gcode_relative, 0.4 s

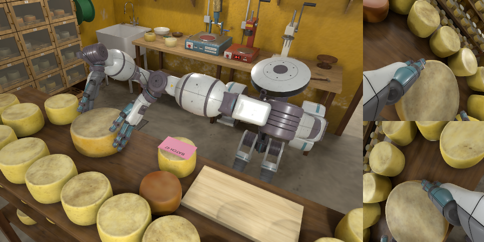R 606 -605 131, 32 87 -38, 33 -48 -81, 41, tips 72 128 92, 36 184 111, 5 195 118. L 614 -535 119, 6 -92 -40, -64 -34 69, 41, tips 72 -128 92, 36 -183 113, 5 -195 118. Camera 1208 92 694, -72 -38 -58, -49 87 4

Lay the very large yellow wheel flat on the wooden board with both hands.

T1 G91 G1 X-1.1 Y-3.7 Z17.1 A0.0 B0.0 C0.0 S25.2
T1 M100 (index) 1.5 -2.9 1.5
T1 M100 (middle) 0.4 -1.0 0.6
T2 G91 G1 X1.2 Y3.4 Z17.7 A0.0 B0.0 C0.0 S24.6
T2 M100 (index) 0.7 3.5 1.8
T2 M100 (middle) 1.3 -0.7 -0.7
